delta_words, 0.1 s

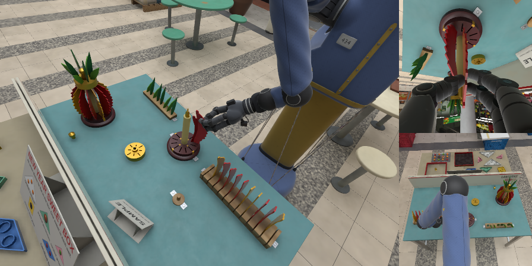R 102 583 568, -75 65 12, -22 -8 -97, 0, tips 0 -11 176, 15 11 177, -15 10 178. Base. Camera 813, 10 76 65, 99 -13 0

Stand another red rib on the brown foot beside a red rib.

R left 11 down 23 away 5 cw 1t500511495i500494498m500492497 B500500500
